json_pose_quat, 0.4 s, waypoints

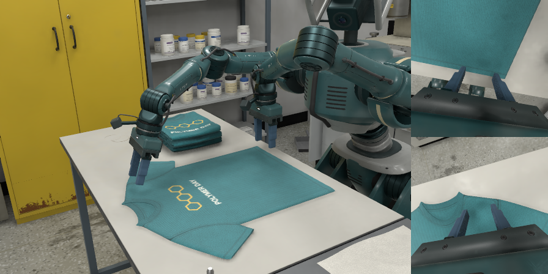R 682 -87 847, 34 -1 -94, -1 -100 1, 50. L 267 -85 858, 0 0 -100, 1 -100 0, 61. Base. Camera 962 920 1348, -41 -84 -36, -89 46 -5
{"right": {"position": [0.682, -0.087, 0.847], "rotation": [0.004, 0.985, -0.006, 0.173], "gripper": 0.050}, "left": {"position": [0.267, -0.085, 0.858], "rotation": [0.001, 1.000, 0.004, -0.002], "gripper": 0.061}, "base": [0.000, 0.000, 0.000]}

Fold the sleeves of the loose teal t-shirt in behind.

{"right": {"position": [0.683, -0.086, 0.822], "rotation": [0.004, 0.985, -0.005, 0.174]}, "left": {"position": [0.266, -0.088, 0.816], "rotation": [0.002, 1.000, 0.003, -0.001], "gripper": 0.050}}
